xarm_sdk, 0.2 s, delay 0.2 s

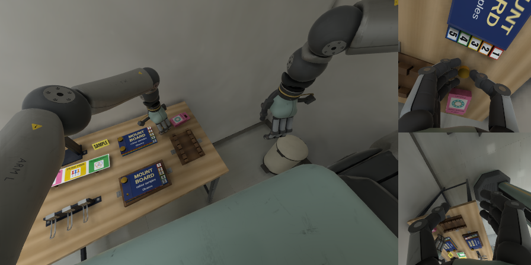R 334 -377 229, 0 0 -100, -98 18 0, 60, tips 0 -39 145, 23 38 146, 0 38 146, -23 38 146. L 625 -21 28, -1 -1 -100, 92 40 -1, 21, tips 0 18 144, 23 -16 146, 0 -20 147, -23 -16 146. Base. Head -22 55. Camera 122 -30 655, 53 -21 -82, -37 -93 0
right.set_servo_cartesian([333.6, -377.0, 228.5, -179.8, 0.1, -100.3])
right.set_gripper_position(401)
right.move_thumb(0.0, -39.5, 144.9)
right.move_index(23.0, 37.7, 146.4)
right.move_middle(0.0, 37.8, 146.1)
right.move_ring(-23.0, 38.1, 146.2)
left.set_servo_cartesian([625.4, -20.6, 27.8, -179.2, 0.1, 113.4])
left.set_gripper_position(141)
left.move_thumb(0.0, 18.4, 143.8)
left.move_index(23.0, -15.6, 145.8)
left.move_middle(0.0, -20.2, 146.6)
left.move_ring(-23.0, -15.7, 145.7)
base.move(0.0, 0.0, 0.0)
head.move(-21.7, 55.1)

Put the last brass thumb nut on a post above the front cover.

right.set_gripper_position(406)
right.move_thumb(0.0, -39.9, 144.9)
right.move_index(23.0, 37.6, 146.5)
right.move_middle(0.0, 38.1, 146.1)
right.move_ring(-23.0, 38.9, 146.2)
left.set_servo_cartesian([606.9, -5.4, 84.6, -179.1, 0.2, 137.7])
left.set_gripper_position(40)
left.move_thumb(0.0, 13.3, 142.2)
left.move_index(23.0, -13.8, 145.2)
left.move_middle(0.0, -13.0, 144.6)
left.move_ring(-23.0, -13.9, 145.1)
base.move(0.0, -0.2, 0.0)
